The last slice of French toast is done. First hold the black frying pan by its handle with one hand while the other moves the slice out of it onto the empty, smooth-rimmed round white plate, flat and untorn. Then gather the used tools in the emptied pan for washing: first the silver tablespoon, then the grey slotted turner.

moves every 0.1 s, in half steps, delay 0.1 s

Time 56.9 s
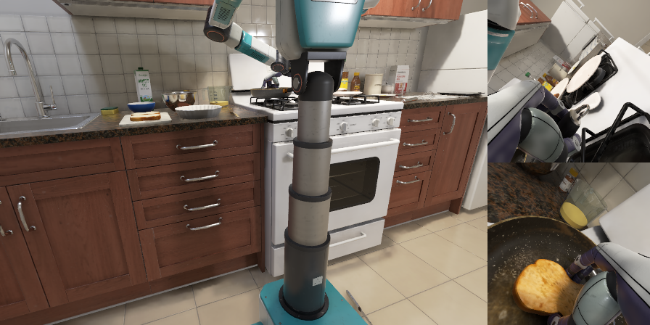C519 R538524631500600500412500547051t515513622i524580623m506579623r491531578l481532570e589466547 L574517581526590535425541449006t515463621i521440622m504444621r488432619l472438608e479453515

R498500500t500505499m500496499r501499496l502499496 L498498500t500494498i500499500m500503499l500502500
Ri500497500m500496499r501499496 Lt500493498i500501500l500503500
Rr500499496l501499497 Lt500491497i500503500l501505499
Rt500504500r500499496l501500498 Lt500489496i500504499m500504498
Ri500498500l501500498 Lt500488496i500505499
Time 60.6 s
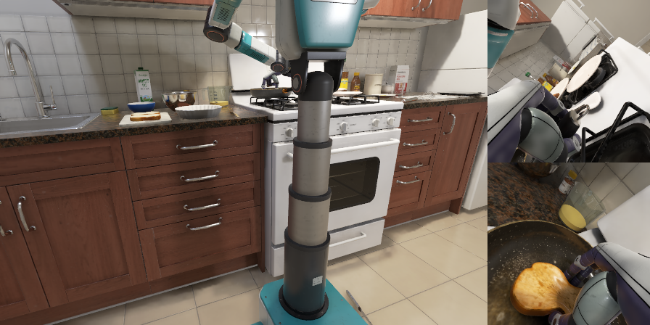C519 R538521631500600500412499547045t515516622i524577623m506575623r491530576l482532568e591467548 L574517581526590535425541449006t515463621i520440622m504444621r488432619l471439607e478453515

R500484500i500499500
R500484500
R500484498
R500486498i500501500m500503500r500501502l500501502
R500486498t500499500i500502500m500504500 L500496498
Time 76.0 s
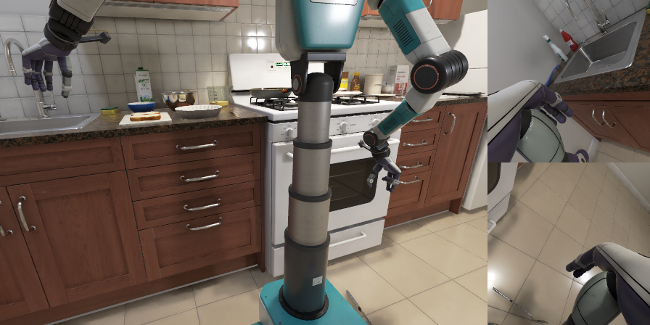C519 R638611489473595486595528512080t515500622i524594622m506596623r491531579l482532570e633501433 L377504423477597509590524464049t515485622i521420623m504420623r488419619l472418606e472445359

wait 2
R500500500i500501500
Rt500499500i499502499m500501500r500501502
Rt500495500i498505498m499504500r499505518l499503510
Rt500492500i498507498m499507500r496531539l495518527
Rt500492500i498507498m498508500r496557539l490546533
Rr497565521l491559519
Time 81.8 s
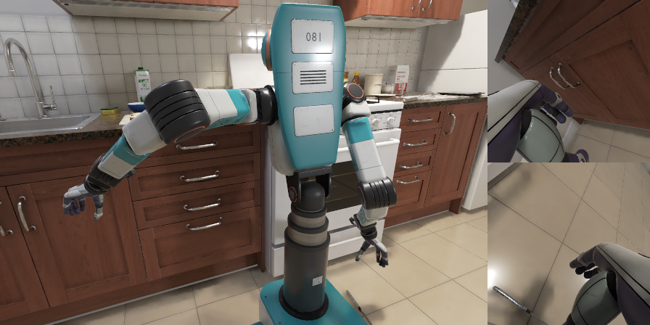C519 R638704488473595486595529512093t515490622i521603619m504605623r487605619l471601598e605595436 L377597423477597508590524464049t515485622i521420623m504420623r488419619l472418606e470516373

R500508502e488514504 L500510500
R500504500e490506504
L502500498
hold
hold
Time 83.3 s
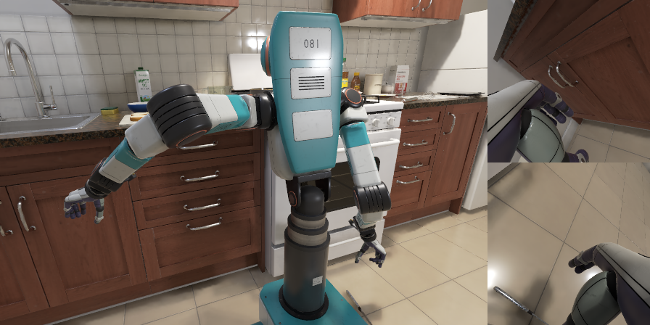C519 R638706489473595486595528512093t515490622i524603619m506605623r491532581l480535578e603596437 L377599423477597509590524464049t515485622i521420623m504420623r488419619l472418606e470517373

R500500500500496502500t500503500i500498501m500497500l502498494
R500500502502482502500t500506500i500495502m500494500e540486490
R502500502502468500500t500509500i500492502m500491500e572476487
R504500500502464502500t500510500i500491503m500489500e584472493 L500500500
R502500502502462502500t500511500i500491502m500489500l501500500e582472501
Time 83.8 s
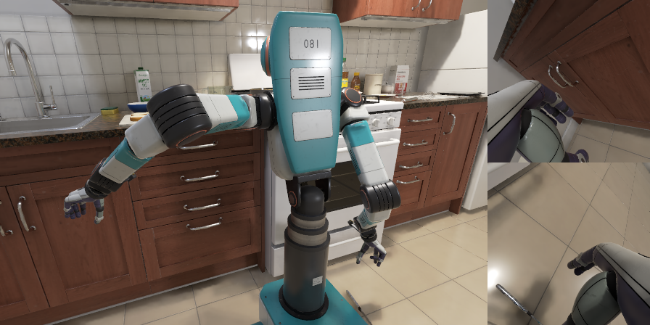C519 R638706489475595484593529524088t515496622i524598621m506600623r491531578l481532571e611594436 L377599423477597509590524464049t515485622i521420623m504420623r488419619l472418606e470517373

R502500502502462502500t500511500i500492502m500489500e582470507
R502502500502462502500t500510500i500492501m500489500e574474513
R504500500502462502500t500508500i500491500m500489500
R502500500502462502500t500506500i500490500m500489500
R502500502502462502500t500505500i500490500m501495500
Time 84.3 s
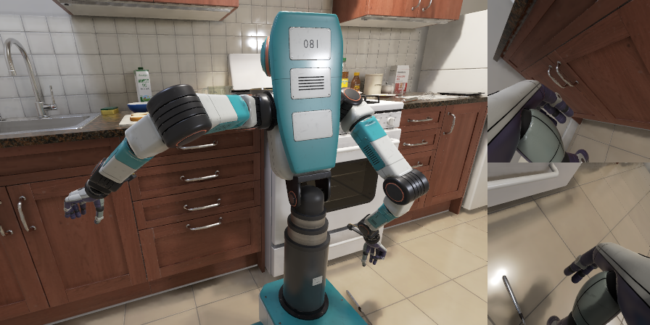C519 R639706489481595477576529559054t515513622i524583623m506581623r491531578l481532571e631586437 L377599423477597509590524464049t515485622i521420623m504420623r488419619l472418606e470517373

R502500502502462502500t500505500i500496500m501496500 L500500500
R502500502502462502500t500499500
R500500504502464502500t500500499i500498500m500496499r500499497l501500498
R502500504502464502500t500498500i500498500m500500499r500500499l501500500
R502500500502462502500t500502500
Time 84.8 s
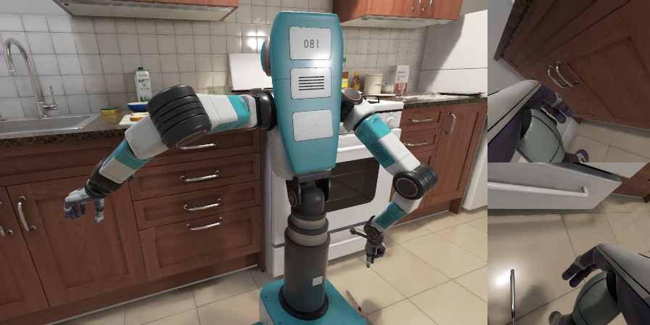C519 R640706490489596473550529582044t515516622i524576623m507574623r491531577l482532570e640583441 L377599423477597509590524464049t515485622i521420623m504420623r488419619l472418606e470517373

R500500498502462504500t500504500m500501500r500500501
R498500498500464504500t500503500i500498500m500498500r500500499
R498500498500462502500t500501500i499500500m500501501r501500500
R498500498500462502500t500501500i500501500m500501500r500500499
R496500500500462502500i500501500r499500500
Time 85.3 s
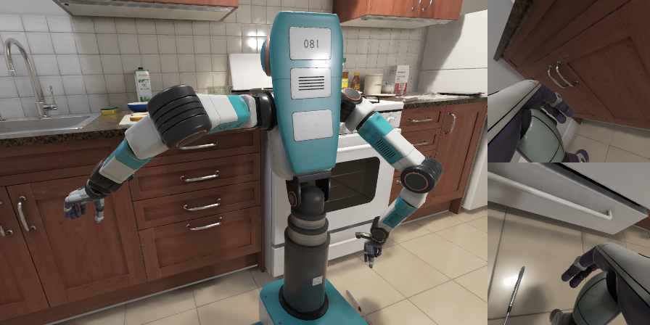C519 R640707489497596471517529594041t515519622i523574623m507575623r492531578l482532570e647580447 L377599423477597509590524464049t515485622i521420623m504420623r488419619l472418606e470517373

R496500500500464504500r499500500
R496500500500464504500t500501500
R496500498500462502500
R496500498500462502500
R496500500500462504500
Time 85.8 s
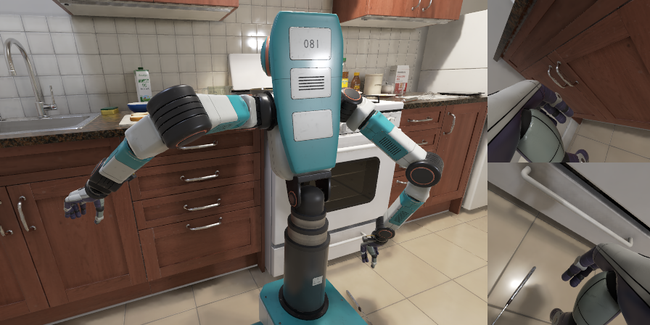C519 R639707489506596471482529594041t515520622i524575623m507575622r491531578l482532570e654578454 L377599423477597509590524464049t515485622i521420623m504420623r488419619l472418606e470517373

R496500500500462504500
R496500498498462502500
R496500496498464502500
R496500498500464502500
R494500498500462502500
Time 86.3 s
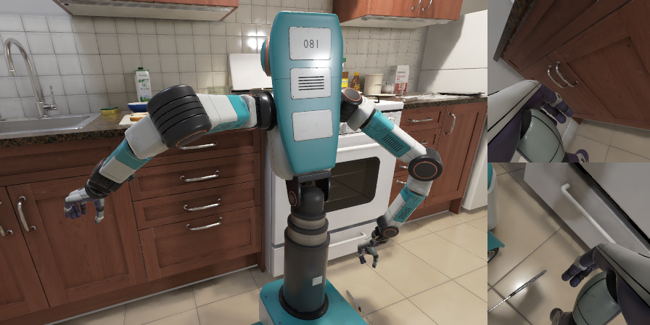C519 R638707489512596474453529583041t515520622i524575623m507575622r491531578l482532570e658577461 L377599424477597509590524464049t515485622i521420623m504420623r488419619l472418606e470517373

R492500498498462502500
R492500498498462502500 L500500500
R492500496496464502500 L500498502
R492500496496464502500
R492500496498462502500
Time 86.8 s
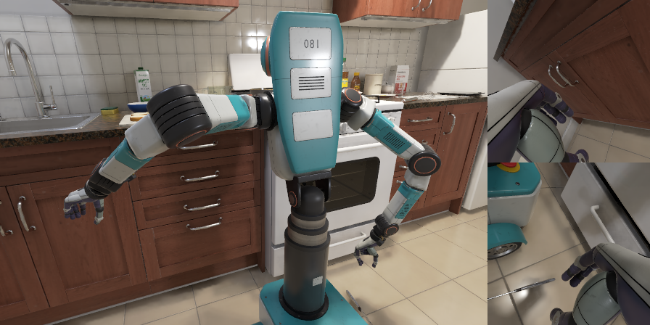C519 R636707488519596478426529561041t515520622i524575623m507575622r491531578l482532570e662576472 L377599423477597509590524464049t515485622i521420623m504420623r488419619l472418606e470517373

R490500496498462502500
R488500496498462502500 L500500496
R490500496498462502500 L500500498
R490500496496462502500
R490500496496462500500
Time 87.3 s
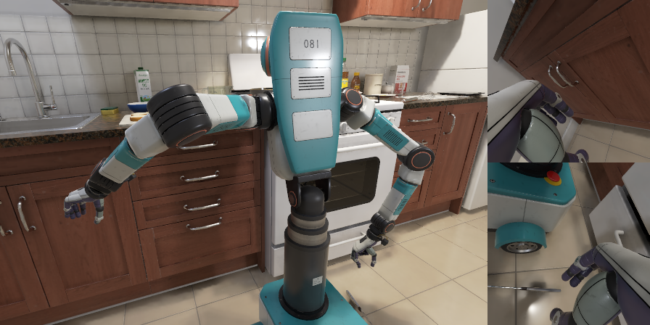C519 R634707487525596485408528526041t515520622i524575623m507575622r491531578l482532570e663576487 L377599423477597509590524464049t515485622i521420623m504420623r488419619l472418606e470517373

R490500496498464500500
R490500494498464502500
R492500496496464502500
R494500498496466500500
R494500498498472500500
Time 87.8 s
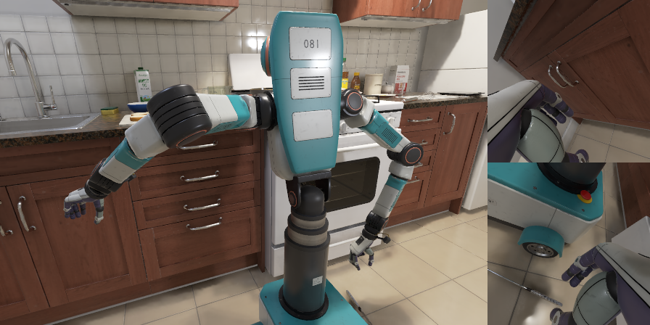C519 R632707486528596492404528496041t515520622i524575623m507575622r491531578l482532570e662577499 L377599423477597509590524464049t515485622i521420623m504420623r488419619l472418606e470517373

hold
R500500498500496500500
R500500498
hold
hold
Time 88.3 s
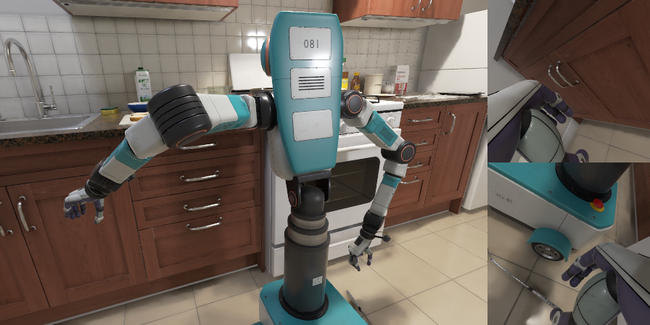C519 R631708486529595495406528483041t515520622i524575623m507575622r491531578l482532570e660578504 L377599423477597509590524464049t515485622i521420623m504420623r488419619l472418606e470517373

hold
R500504498 L500506500
R500516496498500500500e500516502 L500518500e500514506
R502530496e500532506 L500532500e500524512
R502544498e498544502 L500544502498500498500e500534514
R502552498e494550496 L500552500e500546512
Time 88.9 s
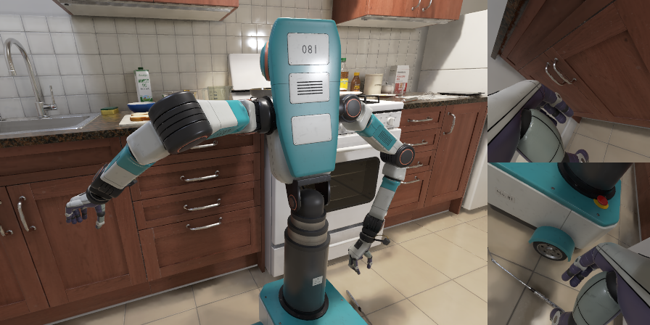C519 R631714485529595494406528483041t515520622i524575623m507575622r491531578l482532570e659584505 L377606423478597508590524464049t515485622i521420623m504420623r488419619l472418606e470522375

R500550496e494550498 L500550498e502544512
R500542498e498542502 L500542500e504536512
R500540502500500500500e498540502 L500538498e502534512
R500538502e498538502 L500538498e502532512
R500538500e498538502 L500538500e502530514
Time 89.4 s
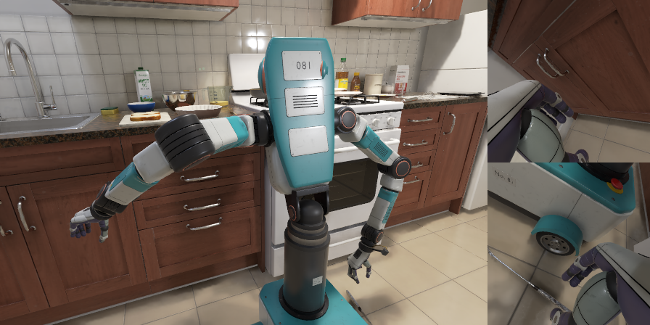C519 R631725485529595494406528483041t515520622i524575623m507575622r491531578l482532570e658594505 L377617423478597508590523464049t515485622i521420623m504420623r488419619l472418606e470531378

R500538502e500538502 L500536500e500528516
R498536502e500538502 L500536498e498522518
R498530506e504532504 L500530500e498514520
R498516506502500500500e504518506 L502516500502500502500e498504514
R498504506e502506504 Le500498506
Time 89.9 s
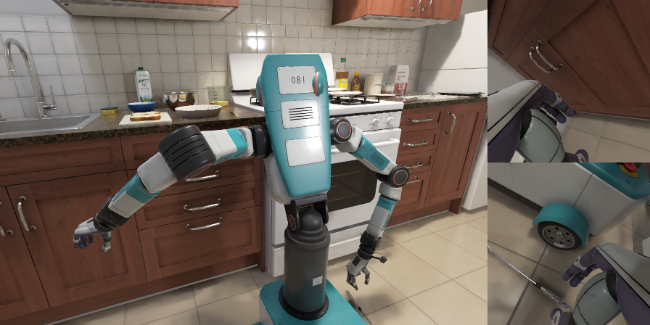C519 R631735485529595494406528483041t515520622i524575623m507575622r491531578l482532570e659604505 L377626423478597508590523464049t515485622i521420623m504420623r488419619l472418606e470538382

R500500502 L500500496
hold
hold
R500504496i500499500 L500500502
R496522496500500504500
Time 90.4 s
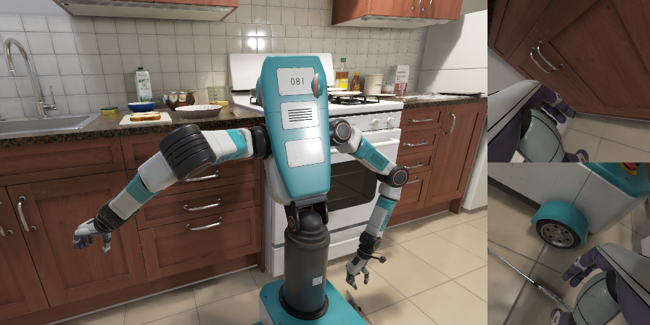C519 R631735486529595494405528483041t515520622i524575623m507575622r491531578l482532570e659605506 L377626423477597509590524464049t515485622i521420623m504420623r488419619l472418606e470538383

R490542500500500506500t500505499i500497500m500498500r500499498l501500499
R488552502500500506500t500501500i500499500m500499500r501500500l500500501
R490554502500502506500t500501500i500498500
R492554500500502506500t500503500i500498500m500498500r500500497l501500499
R494554500500500504500t499500500i501500500m500499500r499500500l501501500
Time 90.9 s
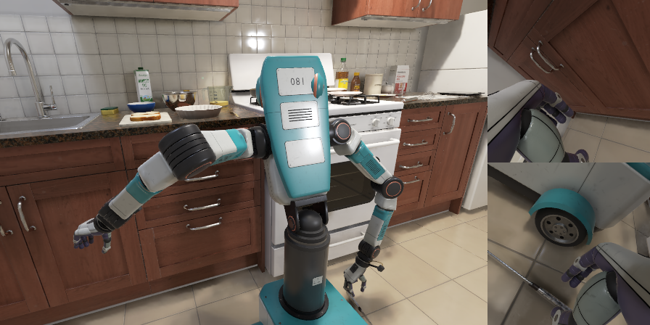C519 R628747486524597494404523484037t515522622i524573623m507574622r492531578l481532571e651614500 L377626423477597509590524464049t515485622i521420623m504420623r488419619l472418606e470538383

R498554500500500502500i500501500
R502550498500500502500t500499500r500500501
R504540498
R506528498
R504514498
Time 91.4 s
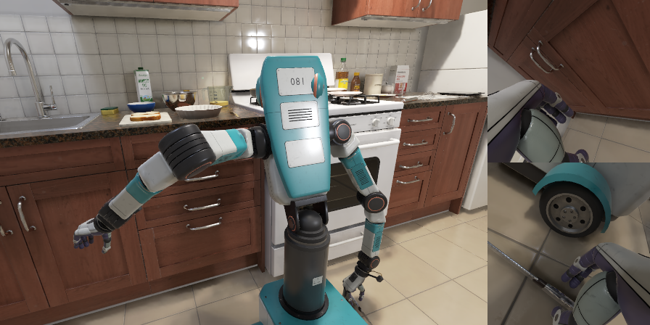C519 R628760485521597494403520484036t515522622i524573623m507573622r491531578l482532570e632630495 L377626423477597509590524464049t515485622i521420623m504420623r488419619l472418606e470538383

hold
hold
hold
R502502500
Rt500501500i500497500m500499500
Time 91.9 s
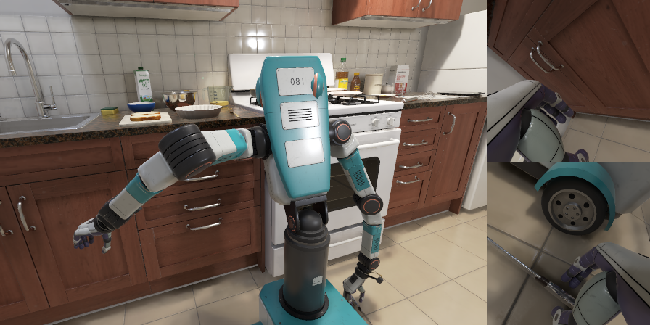C519 R628761485522597494404521484036t515522622i524573623m507573622r491531578l482532570e631630495 L377626423477597509590524464049t515485622i521420623m504420623r488419619l472418606e470538383

Rt500504500i500494500m500496500 L500500500
Ri500494500 L500500504
Rt500504500i500494500m500496500
Rt500504500i500494499m500496500
Ri500494499m500496500 L500498500
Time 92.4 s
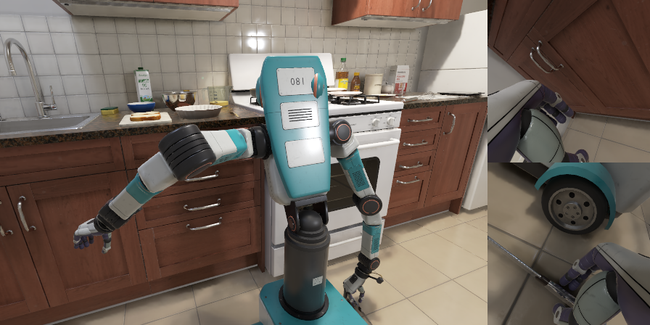C519 R628761485522597494403521484024t515527622i524565623m507568622r491531578l482532570e630631495 L377626423477597509590524464049t515485622i521420623m504420623r488419619l472418606e470538383

Rt500504500i500495499m500496500
Rt500504500i500498500m500496500 L500500496
Rt500504500i500499500m500496500
Rt500504500i500499500m500496500
Rt500504500i500498499m500496500
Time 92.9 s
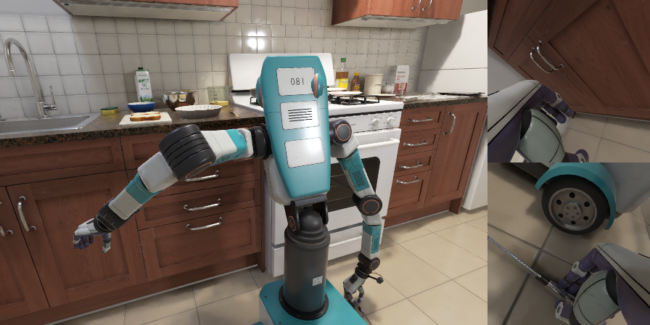C519 R629761485522597494403521484014t515532622i524560622m507562622r491531578l482532570e630631495 L377626423477597509590524464049t515485622i521420623m504420623r488419619l472418606e470538383

Rt499504500m500496500 L500498500
Rt499504500i500499500m500496500
R500500500t500499500i500505501m500498500
Rt502515494i499497499m499493497r500499498l501500499
Rt505531483i498488496m498485492r500499496l501499496
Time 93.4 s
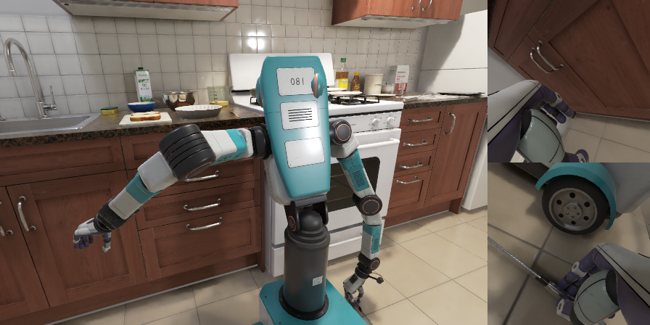C519 R629761485522597494404521484009t515536622i523561623m507558623r491531578l482532570e630631495 L377626423477597509590524464049t515485622i521420623m504420623r488419619l472418606e470538383

Rt507540474i497480492m498479487
Rt506536476m499478486r500499496l502499496
Rt506535477i496480492m500477486r500499496l502500496
Rt505535478r500499496l501500496
Rt505534478i497479492r500499496l501499496
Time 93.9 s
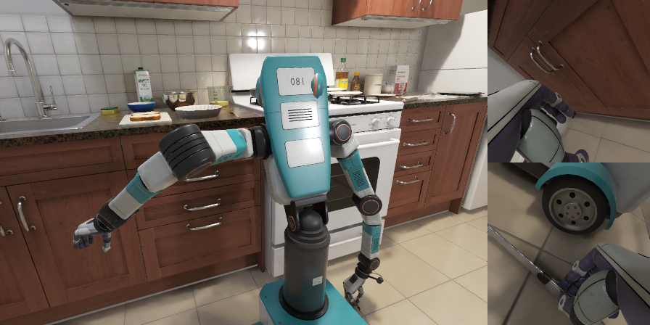C519 R628761485522597494403521484004t516540620i520560622m506558623r492530573l483531564e630631495 L377626423477597509590524464049t515485622i521420623m504420623r488419619l472418606e470538383

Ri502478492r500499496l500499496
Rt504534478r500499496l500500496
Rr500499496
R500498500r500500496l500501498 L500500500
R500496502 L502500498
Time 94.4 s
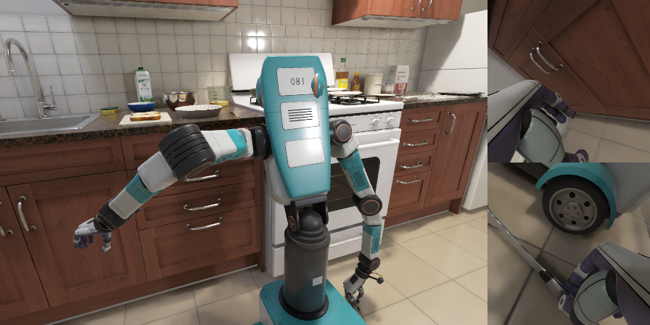C519 R629761485522597494403521484004t516540620i517560622m505558622r492528567l483531558e630631495 L377626423477597509590524464049t515485622i521420623m504420623r488419619l472418606e469538383

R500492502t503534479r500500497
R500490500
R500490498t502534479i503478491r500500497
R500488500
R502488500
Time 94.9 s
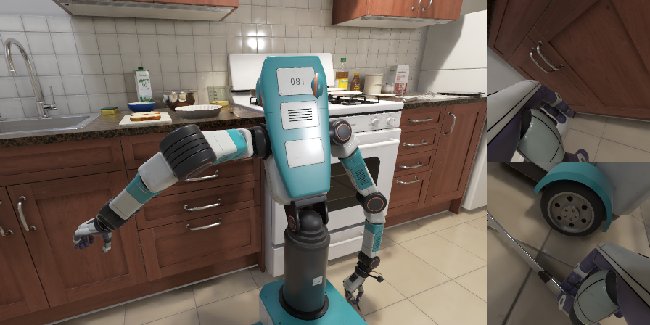C519 R628759486522597494404521484004t516539620i523559622m506557622r492528565l483531557e635628495 L377626423477597509590524464049t515485622i521420623m504420623r488419619l472418606e470538383

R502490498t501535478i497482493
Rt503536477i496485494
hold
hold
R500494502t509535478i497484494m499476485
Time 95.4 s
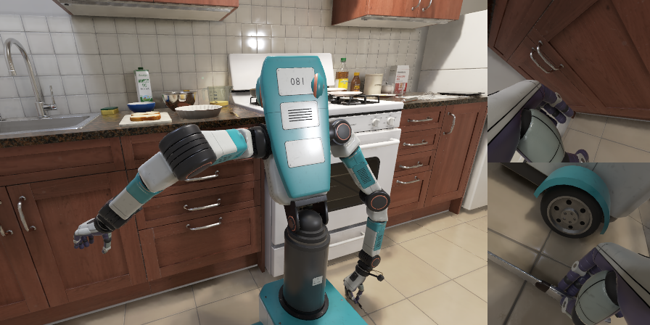C519 R629758485522597494404521484004t510539620i524558621m506559623r492529564l483531557e637626495 L377626423477597509590524464049t515485622i521420623m504420623r488419619l472418606e470538383

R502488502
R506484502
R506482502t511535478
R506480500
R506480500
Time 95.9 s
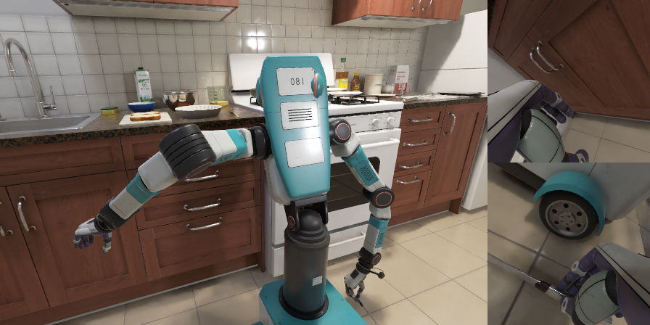C519 R630754486522597494404521484004t511539620i524558622m506559623r492529564l483531557e642623496 L377626423477597509590524464049t515485622i521420623m504420623r488419619l472418606e470538383

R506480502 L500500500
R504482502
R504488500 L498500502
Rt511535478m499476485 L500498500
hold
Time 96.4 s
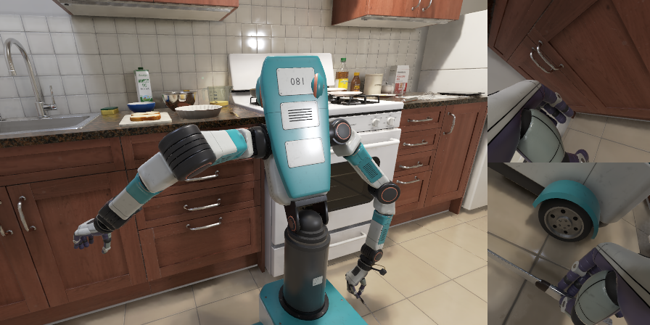C519 R631750486522597494403521484004t511539620i524558622m506558622r492529564l483531557e647619497 L377626423477597509590524464049t515485622i521420623m504420623r488419619l472418606e470538383

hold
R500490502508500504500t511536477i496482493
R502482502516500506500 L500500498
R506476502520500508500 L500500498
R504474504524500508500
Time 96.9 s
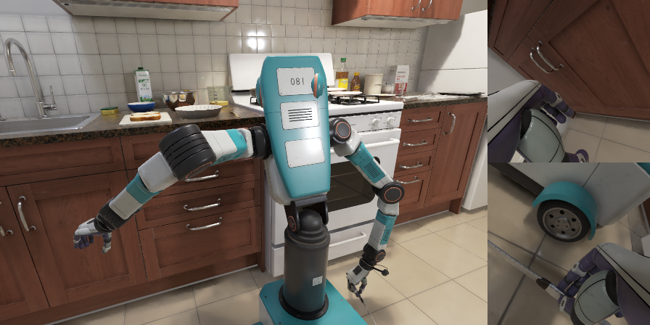C519 R631748487519598501403519486005t513539621i524559622m506558622r492529564l483531557e649617493 L377626423477597509590524464049t515485622i521420623m504420623r488419619l472418606e470538383

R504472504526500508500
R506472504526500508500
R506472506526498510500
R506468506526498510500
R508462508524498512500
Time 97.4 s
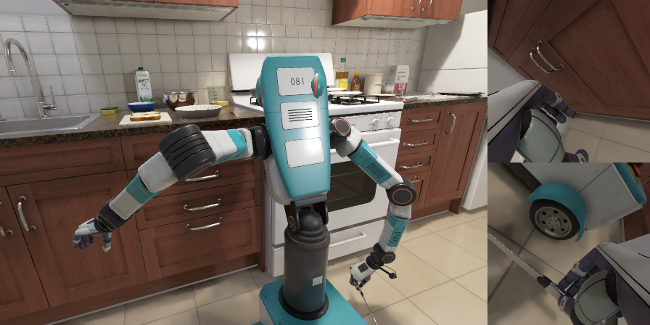C519 R632740489510597524401513489005t514539621i523559622m506558622r492529564l483531557e652611478 L377626423477597509590524464049t515485622i521420623m504420623r488419619l472418606e470538383

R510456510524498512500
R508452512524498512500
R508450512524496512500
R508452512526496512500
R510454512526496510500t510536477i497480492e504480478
